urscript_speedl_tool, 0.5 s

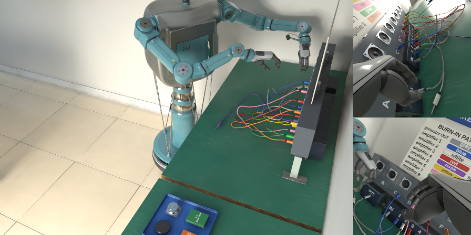R 449 862 1483, 52 84 12, 84 -49 -22, 24, tips 15 27 124, 21 67 125, 4 66 125. L 672 975 1662, 4 100 -5, 4 5 100, 20, tips 15 -29 124, 22 -65 126, 4 -64 125. Base. Camera 1114, -3 62 79, 100 4 0

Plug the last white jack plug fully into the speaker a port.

speedl(in_tool([0.000, 0.000, 0.000, 0.00, 0.00, 0.00]), a=5) # right
rq_move(191) # right
set_thumb([0.000, 0.000, 0.000]) # right
set_index([0.000, 0.000, 0.000]) # right
set_middle([0.000, 0.000, 0.000]) # right
speedl(in_tool([0.002, 0.006, 0.070, 0.00, 0.00, -0.87]), a=5) # left
rq_move(190) # left
set_thumb([0.000, 0.000, 0.000]) # left
set_index([0.000, 0.003, 0.000]) # left
set_middle([0.000, 0.000, 0.000]) # left
set_base([0.000, 0.000, 0.000])
